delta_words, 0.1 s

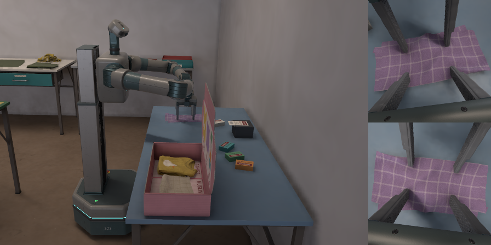R 29 734 2095, -2 96 29, 100 0 6, 96. L 24 733 2177, 2 87 -49, -100 -1 -6, 96. Base. Camera 752, 1 34 94, 100 -3 0

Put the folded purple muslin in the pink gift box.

R down 2 L down 2 B500500500
